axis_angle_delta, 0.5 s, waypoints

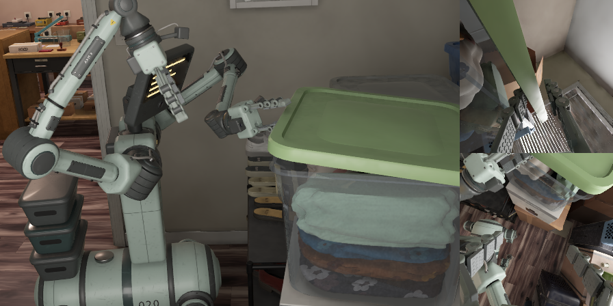R 195 -391 584, 41 0 -91, 0 -100 0, 116. L 430 -331 546, 56 -77 30, -32 13 94, 34. Camera 167 -1488 898, 11 93 -35, 99 -13 -4

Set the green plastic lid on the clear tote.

right position: 0.0 0.0 0.0
left position: -1.4 0.5 -0.6; rotation: 0.31 0.95 0.06 3.4; gripper: 3.4
